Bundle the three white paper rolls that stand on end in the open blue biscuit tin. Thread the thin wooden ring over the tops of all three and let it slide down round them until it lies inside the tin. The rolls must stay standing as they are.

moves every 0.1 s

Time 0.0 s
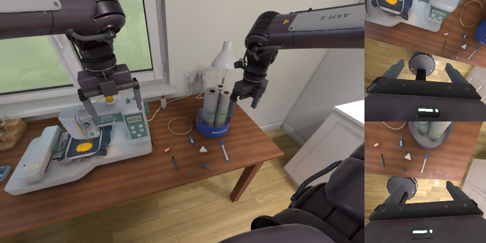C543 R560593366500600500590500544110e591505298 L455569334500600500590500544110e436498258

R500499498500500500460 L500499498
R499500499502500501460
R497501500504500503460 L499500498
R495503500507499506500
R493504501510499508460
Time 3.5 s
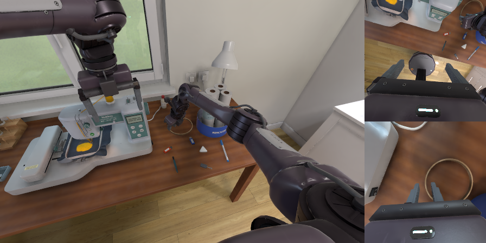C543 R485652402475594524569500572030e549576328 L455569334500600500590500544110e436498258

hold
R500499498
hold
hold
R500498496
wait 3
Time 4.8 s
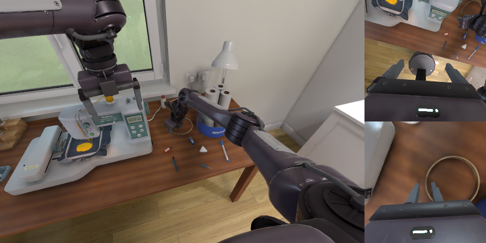C543 R485659402475594523569500572030e547579327 L455569334500600500590500544110e436498258

R500509498
R500504498
hold
hold
R500498498500500500470
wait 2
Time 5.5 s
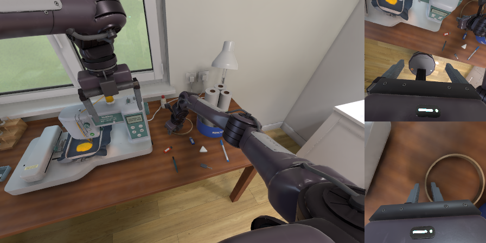C543 R485662402475594523569500572030e546580327 L455569334500600500590500544110e436498258

hold
hold
hold
hold
hold
R500492498
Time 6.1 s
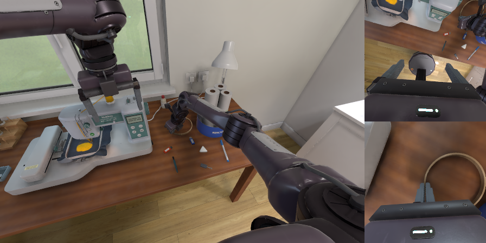C543 R485662402475594523569500572003e546580327 L455569334500600500590500544110e436498258

R500483498
R500470497
R501459497
R500452498
R500450498
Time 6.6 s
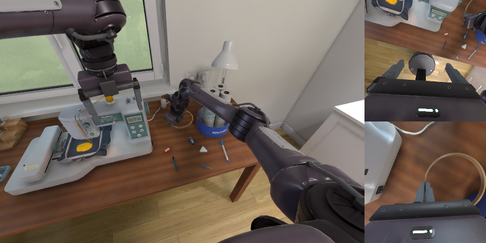C543 R485644402475594524569500572003e550574329 L455569334500600500590500544110e436498258

R499448498
R500448498500499500500
R502448496500495500500
R505449493500490500500e501470505
R508450493501488499500e508462503
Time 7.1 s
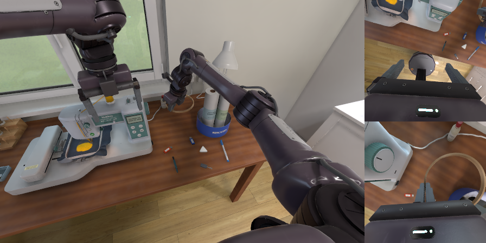C543 R486616401473594522563500578003e553561331 L455569334500600500590500544110e436498257

R513451494503488499500e514458501 Le503502503
R522455493503488499500e520462498
R531462493503488499500e527467494
R539473494503489499500e531476492
R545483494503489499500e532485491
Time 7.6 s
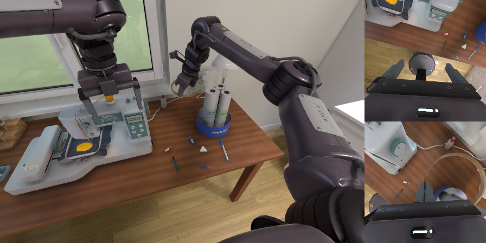C543 R500594398470593521544494590003e568543329 L455569334500600500590500544110e436498258

R549493495503489499500e534490488
R549499495503489499500e534491485
R549502495503489498500e530490484
R549503495503490498500e526489484
R546503496502492498500e521490485
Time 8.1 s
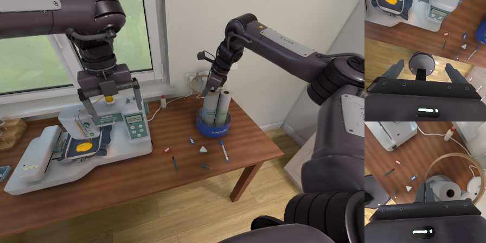C543 R528593397468593519524488596003e588537320 L455569334500600500590500544110e436498258

R541503497502493498500e516492487
R529502498501496499500e510497492
R517500498e504500497
R508500498
R503499498
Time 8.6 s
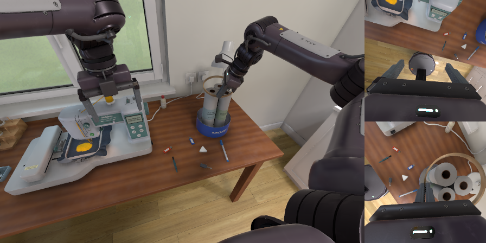C543 R542595396468593519517486598003e594535315 L455569334500600500590500544110e435498258

R501499498
hold
hold
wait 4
R499498499
hold
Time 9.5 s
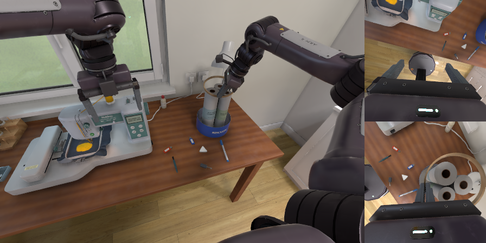C543 R542595396468593519517486598003e594535315 L455569334500600500590500544110e436498258

hold
hold
R500505499499500500500
R501511500497500500500
R501512501
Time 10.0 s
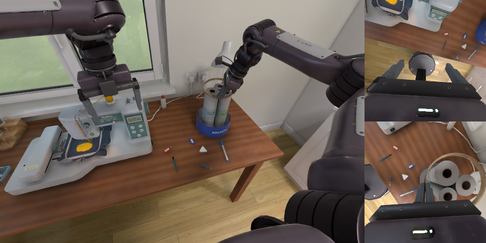C543 R543598397468593516517489598003e593536316 L455569334500600500590500544110e436498258

R501509502
R501504504498500500500
R501500506496500501500
R500499504494500501500
R500497501493500501500e471490514
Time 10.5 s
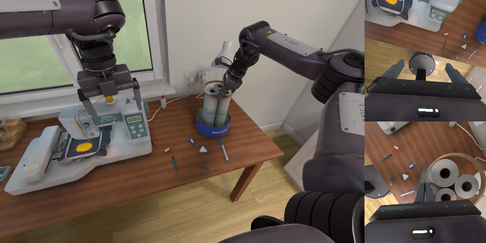C543 R543600400467594509517497598003e586535320 L455569334500600500590500544110e435498258

R499497499494500500500
R499499497496500500500
R500505496
R500511496
R500522496507500499500
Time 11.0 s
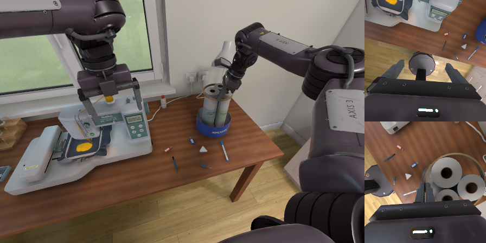C543 R543604399467594505517501599003e581534323 L455569334500600500590500544110e436498257

R500529497515500498500
R500525498518500498500
R499517498514500499500
R499507497501500500500
R500501497488500501500e473489518
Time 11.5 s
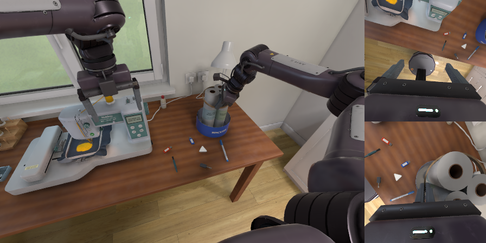C543 R543613399468593520517485597003e595542316 L455569334500600500590500544110e435498258

R499497500482500501500
R499493500483500502500
R499494497490500501500
R499495497
hold
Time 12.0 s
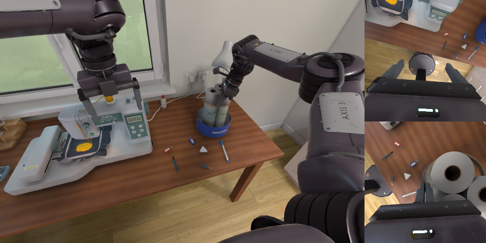C543 R543612399467594501517505598003e580537324 L455569334500600500590500544110e436498257

hold
hold
R499500499500500500510
hold
hold
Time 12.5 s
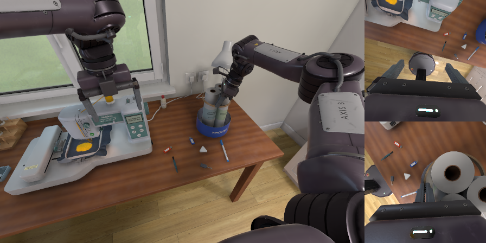C543 R543612399467594501517505598003e580537324 L455569334500600500590500544110e436498257

hold
hold
hold
hold
hold
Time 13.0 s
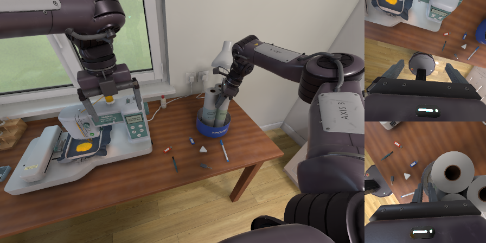C543 R543612399466594501517505598013e580537324 L455569334500600500590500544110e436498257

R500494497
R500487496
R498479491
R497474484
R496474473
